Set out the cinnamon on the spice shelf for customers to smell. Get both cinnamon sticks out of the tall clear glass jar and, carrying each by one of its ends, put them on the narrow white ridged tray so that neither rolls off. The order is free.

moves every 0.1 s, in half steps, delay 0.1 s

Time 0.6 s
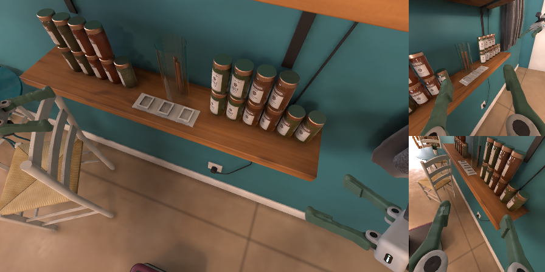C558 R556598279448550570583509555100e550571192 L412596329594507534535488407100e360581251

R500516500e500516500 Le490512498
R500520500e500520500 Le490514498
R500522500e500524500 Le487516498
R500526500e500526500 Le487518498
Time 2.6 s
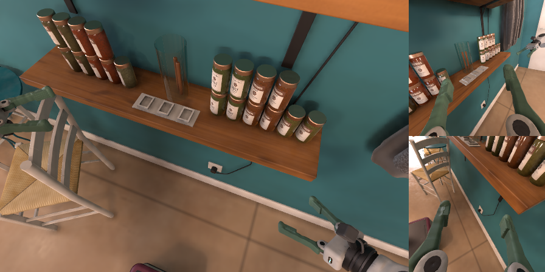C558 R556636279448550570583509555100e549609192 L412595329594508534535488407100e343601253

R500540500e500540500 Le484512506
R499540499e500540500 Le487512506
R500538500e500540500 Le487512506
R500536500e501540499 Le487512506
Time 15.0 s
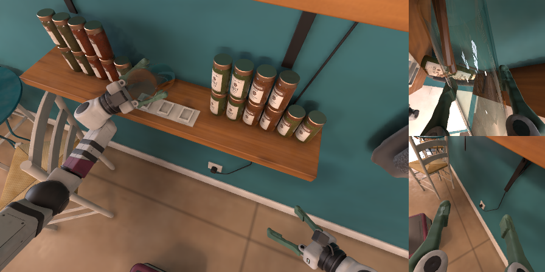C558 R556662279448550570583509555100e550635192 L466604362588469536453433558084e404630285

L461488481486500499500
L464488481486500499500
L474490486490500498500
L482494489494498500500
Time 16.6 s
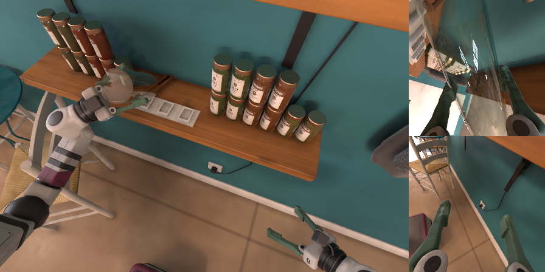C558 R556662279449550570583509555100e550635192 L454602355587473541451442565084e390637278

L505466506510496505500
L509478510520492507500
L514488512527488508500
L515496513531486513500
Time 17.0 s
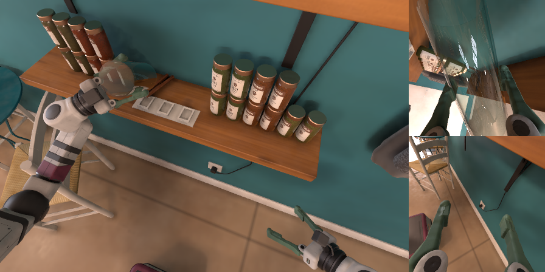C558 R556662279449550570583509555100e550635192 L456596357586472542451434557084e391635281

L514496512532484514500
L514494512531484513500
L512496513529484514500
L512498513529486514500
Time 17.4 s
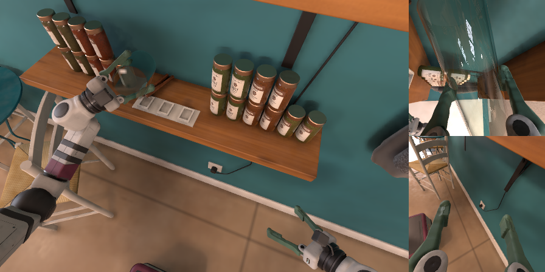C558 R556662279449550570583509555100e550635192 L459596360584470545453418533084e395634282

L511498515530484516500
L509500513530484516500
L509502513529484517500
L509502513526484517500
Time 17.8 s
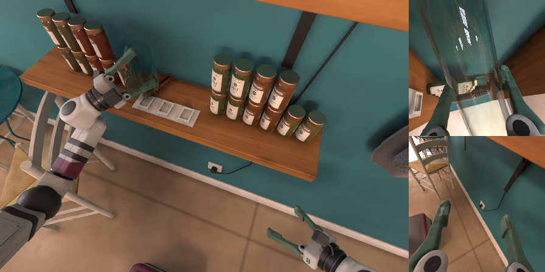C558 R556662279449550570583509555100e550635192 L461596363583470548460409511084e399633283

L509502513526484517500
L509504513527482518500
L511504515529482520500
L511504515527484518500
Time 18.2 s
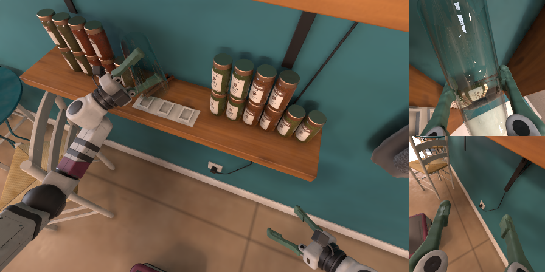C558 R556662279449550570583509555100e550635192 L463598367580470552475405483084e402632284

L512504513526484520500
L511504512525484521500
L511504512526484522500
L512504510527484521500
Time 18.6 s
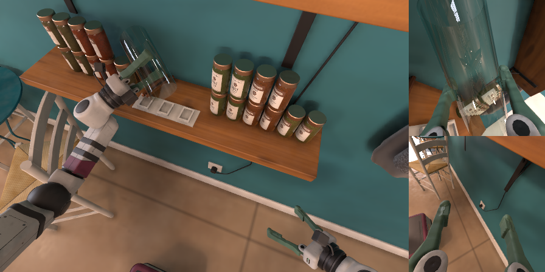C558 R556662279449550570583509555100e550635192 L466599370578471555491407464084e405631284

L514504512526486522500
L514504512526486522500
L514504509526486522500
L515506508524486524500
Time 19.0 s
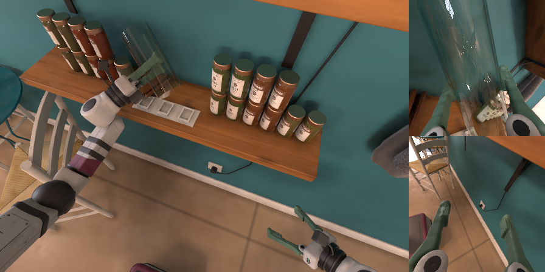C558 R556662279449550570583509555100e550635192 L469601373576473559514418444084e409629285

L515504508524486524500
L515502508524486524500
L517504506524486524500
L517506506524486524500
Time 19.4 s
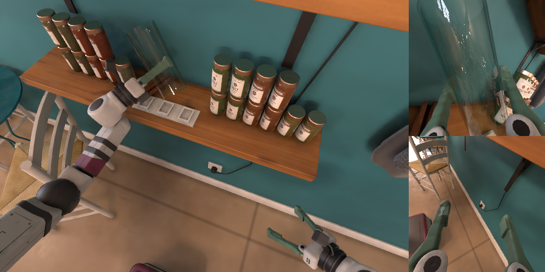C558 R556662279449550570583509555100e550635192 L472602375575475562534435432084e412628286

L517506506523486525500
L518504505523488525500
L518506505523488525500
L518506502523486525500
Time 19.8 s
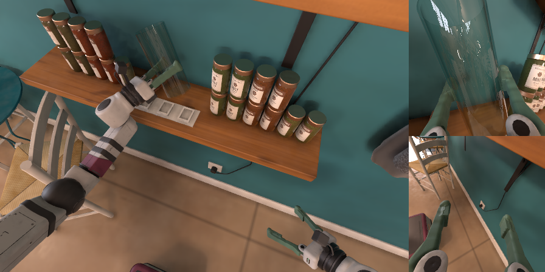C558 R556662279449550570583509555100e550635192 L476604377573477565552457427084e416626285

L518508502521486526500
L518510499521488526500
L518510499521488526500
L517508501520488528500
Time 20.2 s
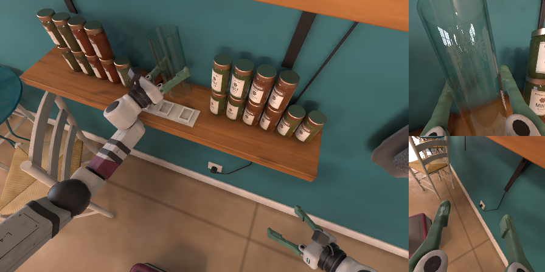C558 R556662279449550570583509555100e550635192 L481607378570480568566481427084e420625285

L514514501516490523500
L511520501512494516500
L506520500
L501516499501498501516
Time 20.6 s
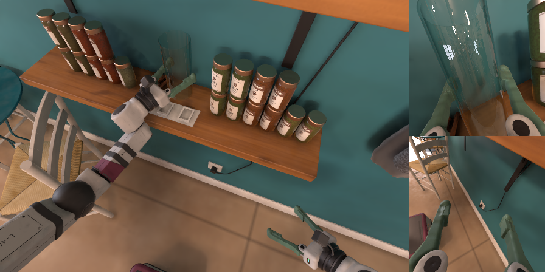C558 R556662279449550570583509555100e550635192 L483610378569483571572499430084e423625284

L499510499
L499500499500500500500
L499500499
hold
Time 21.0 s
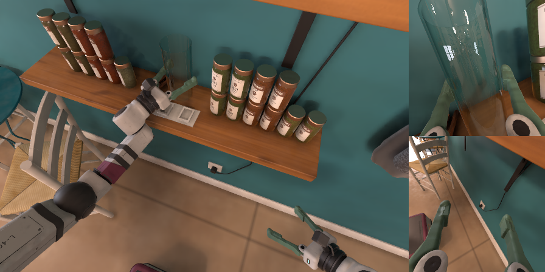C558 R556662279449550570583509555100e550635192 L484612378568483571572501431094e424625283

hold
hold
hold
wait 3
L500500503
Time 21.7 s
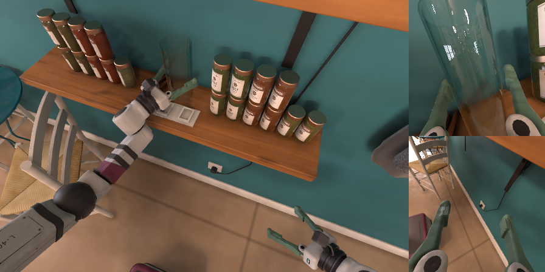C558 R556662279448550570583509555100e550635192 L483613378568483571572500431100e424625283

hold
L500500500
hold
hold
L481500479
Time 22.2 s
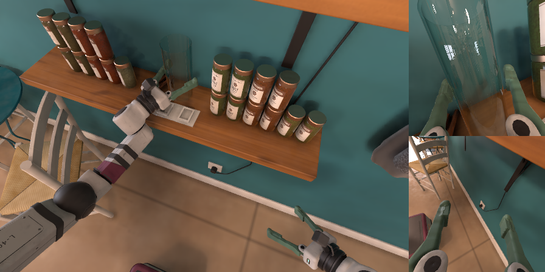C558 R556662279448550570583509555100e550635192 L483613378568483571572500431100e424625283

L462500459
L453500451
L453496451501502499460
L457494458501502501460
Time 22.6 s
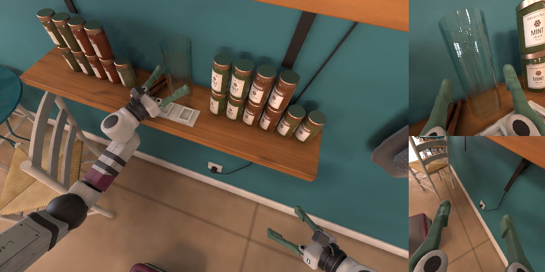C558 R556662279448550570583509555100e550635192 L476613370568484572573500431100e416635279

L460492468504504507460
L465492491506508519500
L470492514507512529460
L468490524507514531460
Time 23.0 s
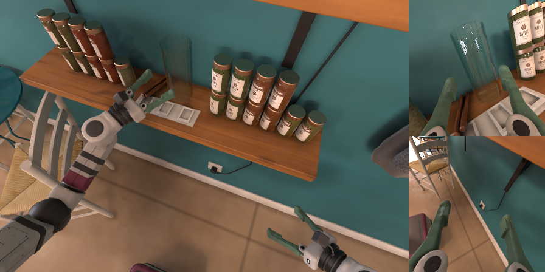C558 R556662279448549570583509555100e550635192 L468611366572488569569510429081e403639277

L465488524506512533460
L462486521501510534460
L461484517494508535462
L461486511488502535500
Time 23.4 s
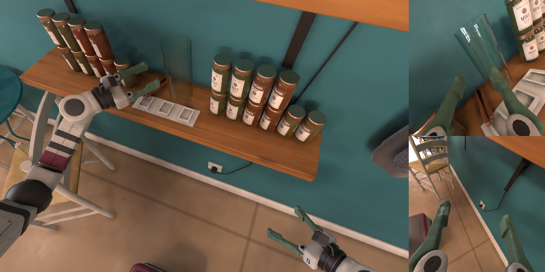C558 R556662279448550570583509555100e550635192 L460609371578506562558528423045e394629286

L466488510483496532500
L474494507476492524500
L481500506472488520500
L488508505472486517500
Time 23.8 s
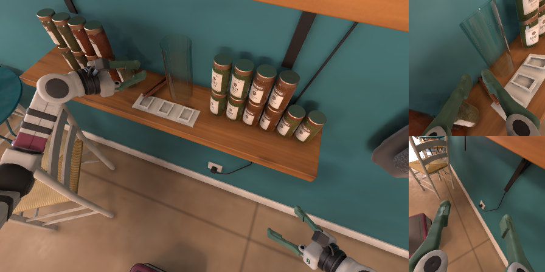C558 R556662279449550570583509555100e550635192 L453607373572531562555528421021e388618292

L494514503471484513500
L496520501471480510500
L497524503473478509500
L497526503473478509500
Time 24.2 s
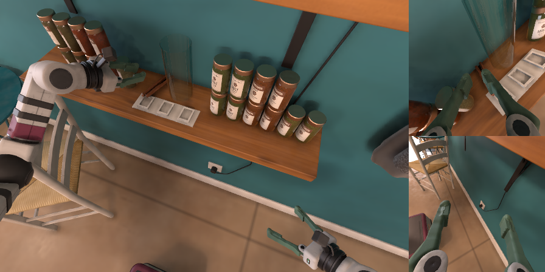C558 R556662279449550570583509555100e550635192 L451611373560551562564517425021e390612295

L496530501474478507500
L494534503474476504500
L494536503474474504500
L494538503476474506500
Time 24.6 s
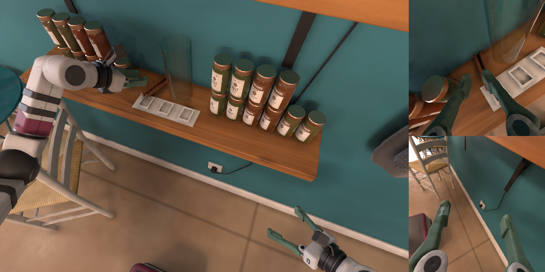C558 R556662279449550570583509555100e550635192 L451617374548564560574507433021e395609297

L494536503478476506500
L496522501486484502500
hold
L499500499
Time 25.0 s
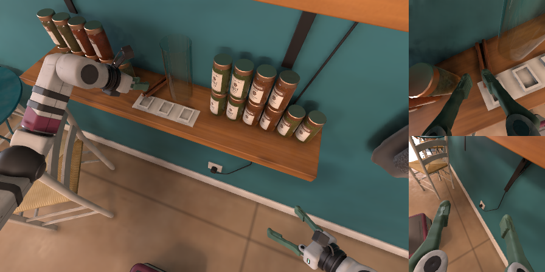C558 R556662279449550570583509555100e550635192 L450624375536574556585500447021e399607297

hold
hold
L506506503
L511514503
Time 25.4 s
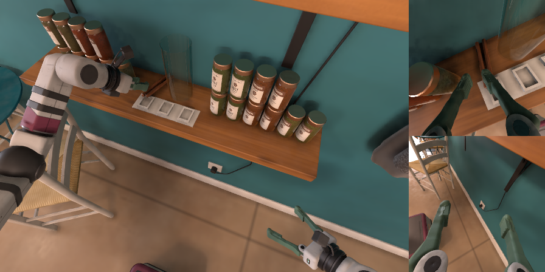C558 R556662279449550570583509555100e550635192 L449624375536574557584500447021e399607297

L507514502
L501510501
L501508499
L503506497
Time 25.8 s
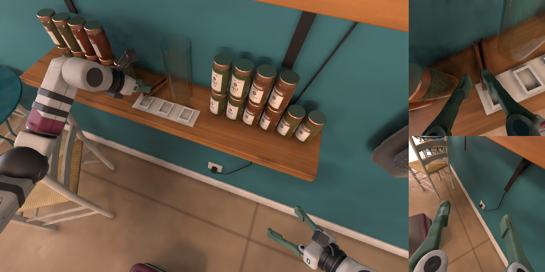C558 R556662279448550570583509555100e550635192 L451627375536574556584500446021e401608297

L506506495
L507506493
L510506493
L512506492
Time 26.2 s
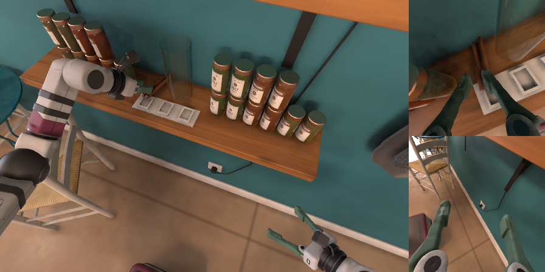C558 R556662279449550570583509555100e550635192 L452626374536574557584500446021e401609297

L512506492
L512506492
L510506493
L507504496
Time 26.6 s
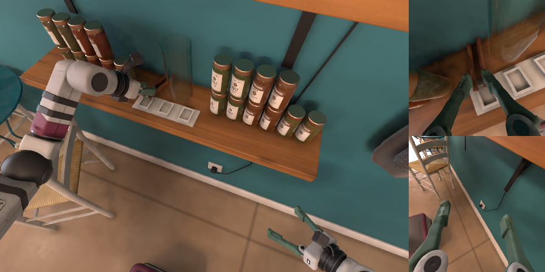C558 R556662279449550570583509555100e550635192 L455627372536574557584500446021e402610296

L504498499
L501492499499500501495
L494488503
L487488504
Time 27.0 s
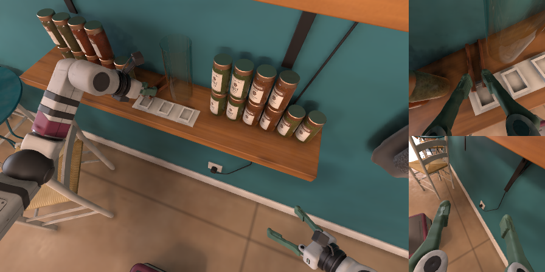C558 R556662279449550570583509555100e550635192 L456626372536575556585500447021e403609296

L483494505
L483500505
L490502504
hold
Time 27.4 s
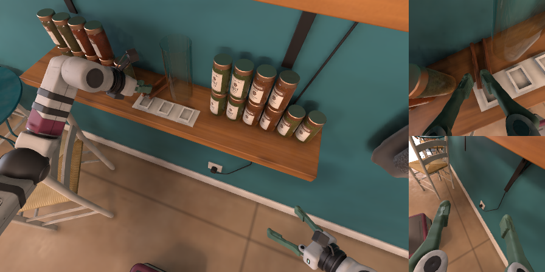C558 R556662279449550570583509555100e550635192 L452625373536575556584500447016e401608297

L500500500
hold
L500502500
L500510500
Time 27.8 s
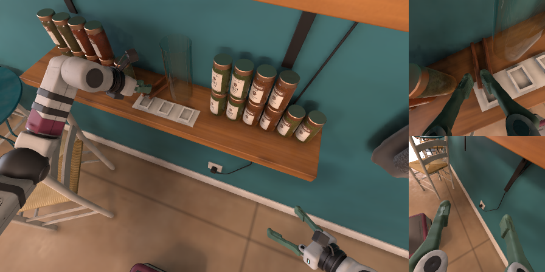C558 R556662279448550570583509555100e550635192 L452625373536575556584500446016e401608297

L501518499501498499500
L501518499
L500514500
L500512500
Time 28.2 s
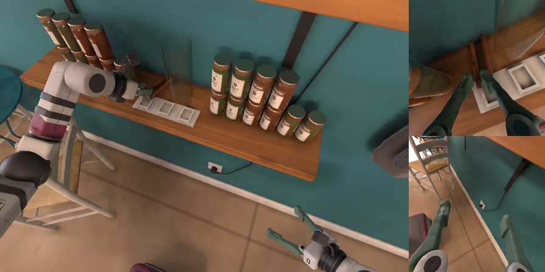C558 R556662279448550570583509555100e550635192 L452628373536574557585500447016e401610296

L501514501
hold
L503514503499500501491
hold
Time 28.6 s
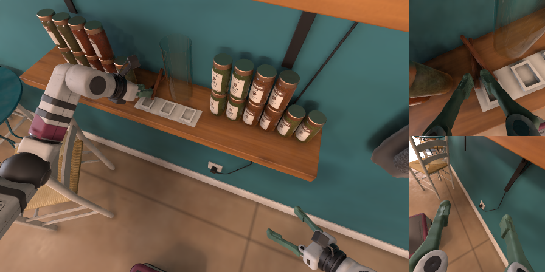C558 R556662279449550570583509555100e550635192 L452629373536574557585500447016e401611296

hold
hold
L499502501
hold
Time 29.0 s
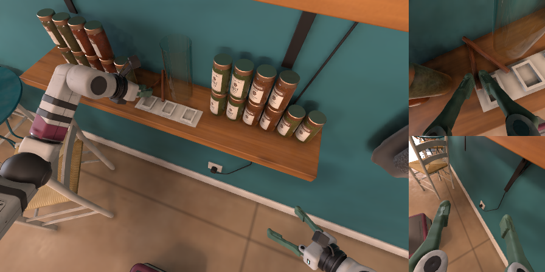C558 R556662279449550570583509555100e550635192 L453629373536574557585500447010e401611296

L499502501501500501496
hold
hold
hold
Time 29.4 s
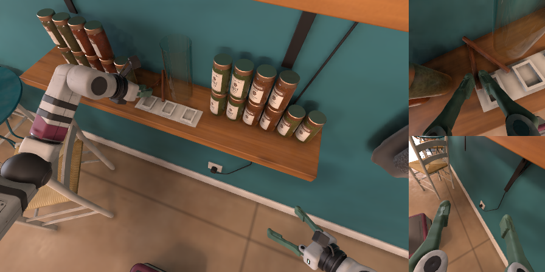C558 R556662279449550570583509555100e550635192 L452629373535574558585501447010e401612296

L499494501493502504500
L497486500485504508500
L497480497487506512500
L499480496489506515500
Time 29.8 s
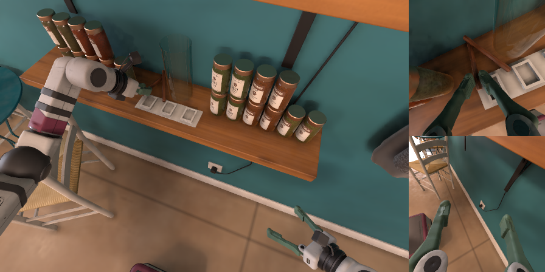C558 R556662279449550570583509555100e550635192 L452628373533579552584500445010e402607297

L499482496491508517500
L500486497494512517500
L501492499498514513500
L503494497501512510500
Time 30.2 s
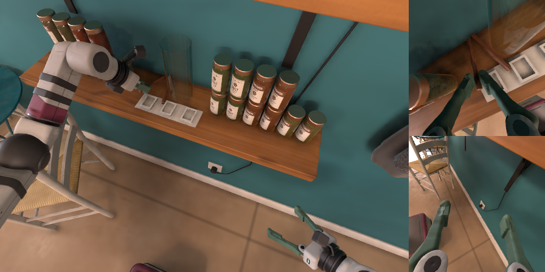C558 R556662279449550570583509555100e550635192 L452624372527585545579507439010e407598299

L504496499503510506500
L504498499503510503500
hold
L501500499
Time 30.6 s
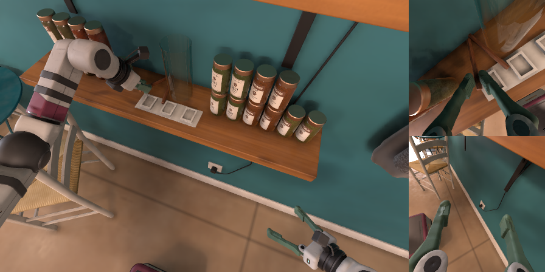C558 R556662279449550570583509555100e550635192 L453624372527586544573511433010e408596299

hold
hold
L499500499499502501500
L497502497497504506500
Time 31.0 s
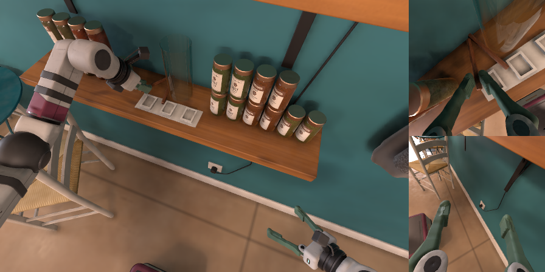C558 R556662279449550570583509555100e550635192 L453624372527586544573511433010e408596299

L502502496
L507500496500504503500
L506500497501506501500
L506500497501508501500
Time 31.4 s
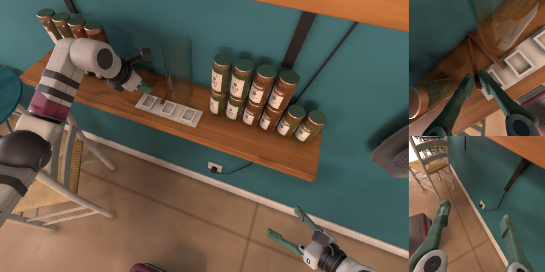C558 R556662279449550570583509555100e550635192 L454624371526587542571513430010e409595299

L506502497500506500500
L506500497500504500500
L506500497500504500500
L504500499500504500500
